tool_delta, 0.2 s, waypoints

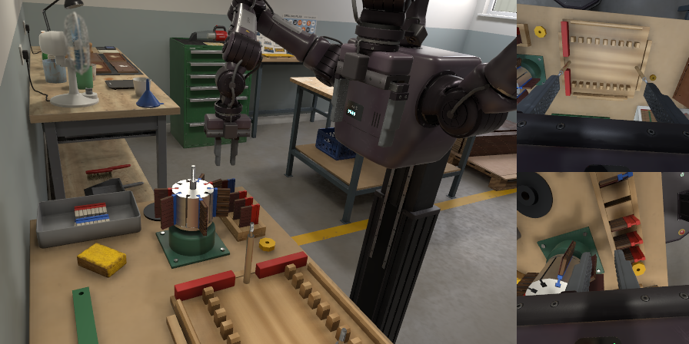R -51 414 933, 0 100 0, 96 0 28, 29. L 182 185 600, 0 100 0, 46 0 -89, 110. Base. Camera 609, 4 43 90, 100 -9 0

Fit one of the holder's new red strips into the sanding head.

R503510506500500545500 L500500500 B500500500
